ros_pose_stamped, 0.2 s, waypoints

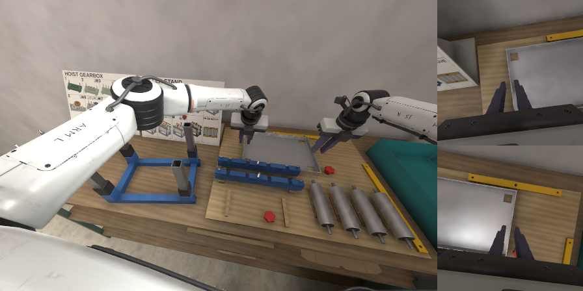R 676 -279 71, 20 3 -98, 12 -99 -1, 24. L 646 36 74, 33 4 -94, 10 -99 0, 24. Base. Head 15 45. Camera 148 21 529, 68 19 -71, 27 -96 0
right_pose: {position: {x: 0.6764, y: -0.2791, z: 0.0712}, orientation: {x: -0.993, y: -0.059, z: -0.102, w: 0.009}}
right_gripper: {position: 0.0239}
left_pose: {position: {x: 0.6457, y: 0.0358, z: 0.0742}, orientation: {x: -0.985, y: -0.051, z: -0.166, w: 0.009}}
left_gripper: {position: 0.0243}
base: {forward: 0.0000, left: 0.0000, turn_left: 0.000}
head: {pan: 0.270, tilt: 0.790}

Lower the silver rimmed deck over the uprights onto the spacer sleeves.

right_pose: {position: {x: 0.6779, y: -0.2806, z: 0.0692}, orientation: {x: -0.993, y: -0.051, z: -0.103, w: 0.004}}
left_pose: {position: {x: 0.6487, y: 0.0357, z: 0.0722}, orientation: {x: -0.984, y: -0.051, z: -0.171, w: 0.009}}
